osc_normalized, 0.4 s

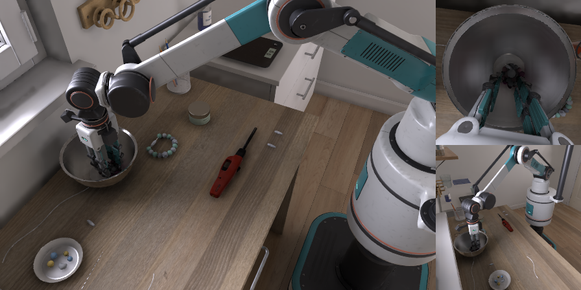R 772 337 811, 3 0 -100, -13 -99 0, 36. Camera 223 787 1593, 30 -60 -74, -90 -44 0

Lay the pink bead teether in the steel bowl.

[-0.147, 0.018, 0.396, 0.000, 0.000, 0.000, 0.40]
